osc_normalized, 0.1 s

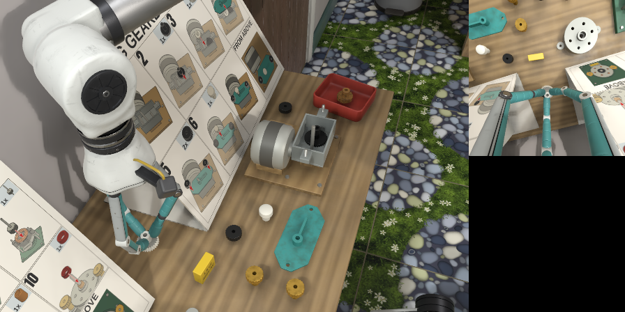R 623 101 64, 0 0 -100, 81 59 0, 8, tips 0 -10 198, 10 6 199, -9 5 199. Camera 371 425 648, 21 -63 -75, -97 -24 -6

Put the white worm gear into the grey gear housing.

[-0.130, -0.003, 0.053, 0.000, 0.000, 0.000, 1.00, 0.000, 0.000, 0.000, 0.000, 0.000, 0.000, 0.000, 0.000, 0.000]
